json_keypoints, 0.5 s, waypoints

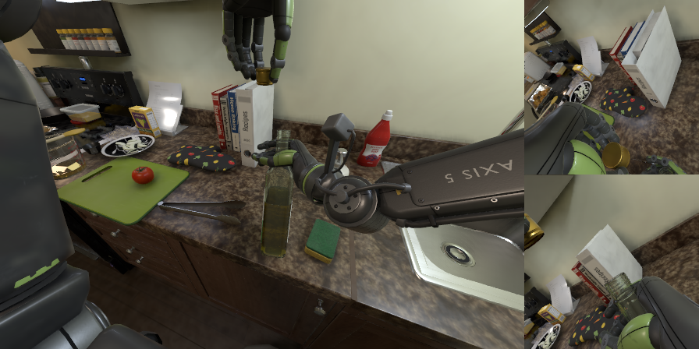R 414 151 220, 9 97 -23, 100 -9 1, 5, tips 15 36 123, 21 69 125, 4 45 124, -12 50 121, -28 87 110. L 424 141 378, 0 -1 -100, -57 -82 1, 28, tips 15 -24 124, 21 -67 126, 4 -66 125, -12 -61 122, -28 -63 110. Head 20 38. Camera 103 30 422, 74 27 -62, 34 -94 0
{"right": {"points": [403.8, 34.2, 247.1, 401.5, 151.7, 219.9, 426.7, 149.5, 220.2], "thumb": [15.4, 36.5, 122.8], "index": [20.7, 68.9, 125.1], "middle": [4.2, 44.7, 124.4], "ring": [-12.3, 49.9, 121.3], "little": [-27.7, 87.0, 109.5]}, "left": {"points": [424.2, 143.1, 498.2, 410.3, 121.8, 378.5, 437.4, 161.2, 377.9], "thumb": [15.0, -24.2, 124.3], "index": [21.0, -67.5, 125.7], "middle": [4.1, -66.4, 125.4], "ring": [-12.3, -60.9, 121.8], "little": [-27.6, -63.0, 109.6]}, "head": [0.350, 0.662]}

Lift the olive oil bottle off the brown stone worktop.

{"right": {"points": [403.5, 34.3, 247.2, 403.9, 151.6, 220.0, 423.9, 149.9, 220.2], "thumb": [15.2, 42.7, 120.7], "index": [21.0, 65.0, 124.1], "middle": [4.5, 42.8, 123.5], "ring": [-12.5, 50.3, 120.6], "little": [-27.7, 86.0, 109.5]}, "left": {"points": [424.2, 143.0, 498.3, 411.3, 123.2, 378.6, 436.3, 159.6, 378.0], "thumb": [15.4, -26.8, 123.8], "index": [20.8, -65.2, 125.8], "middle": [4.2, -65.8, 125.6], "ring": [-12.4, -61.5, 121.9], "little": [-27.6, -63.4, 109.6]}, "head": [0.350, 0.663]}
